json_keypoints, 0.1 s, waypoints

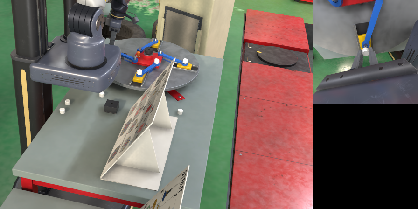R 84 300 118, -14 -2 -99, 16 -99 0, 20. Base. Camera 546 -1459 1011, -11 82 -56, 98 19 9
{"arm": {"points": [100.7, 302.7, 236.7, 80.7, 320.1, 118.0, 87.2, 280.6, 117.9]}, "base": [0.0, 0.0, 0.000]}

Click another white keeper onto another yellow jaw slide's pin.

{"arm": {"points": [101.5, 302.1, 231.7, 83.0, 309.8, 113.0, 86.3, 290.1, 112.9]}, "base": [0.1, 0.0, 0.000]}
